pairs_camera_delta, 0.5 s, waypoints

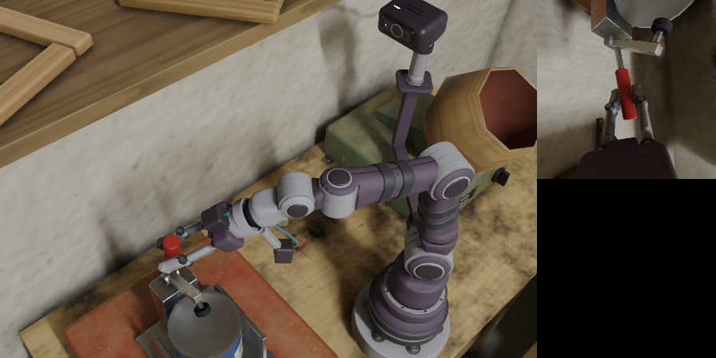R -124 94 687, -82 40 40, 17 85 -50, 19. Camera 825, 0 -65 -76

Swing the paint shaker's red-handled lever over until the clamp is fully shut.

position x=+25 y=+35 z=-4 rotation rx=+26.1 ry=-6.1 rz=-5.4 grip=-4
